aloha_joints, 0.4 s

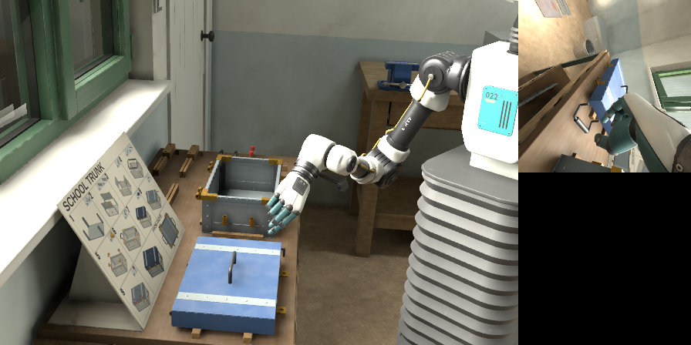R joints 1 25 121 20 -66 -40, 482 -328 87, 40 -41 -82, 74 67 3, 12, tips 15 27 125, 15 66 126, 7 43 75, -10 41 66, -22 39 59. Torso joints 311. Base. Camera 1439 550 765, -66 -65 -38, -71 70 4
[0.018, 0.431, 2.118, 0.358, -1.146, -0.690, 0.13, 0.015, 0.027, 0.125, 0.015, 0.066, 0.126, 0.007, 0.043, 0.075, -0.010, 0.041, 0.066, -0.022, 0.039, 0.059, 0.311, 0.000, 0.000, 0.000]

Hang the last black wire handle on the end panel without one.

[0.002, 0.412, 2.074, 0.358, -1.092, -0.724, 0.13, 0.015, 0.027, 0.125, 0.015, 0.066, 0.126, 0.007, 0.043, 0.075, -0.010, 0.040, 0.065, -0.021, 0.039, 0.059, 0.311, 0.000, 0.000, 0.001]
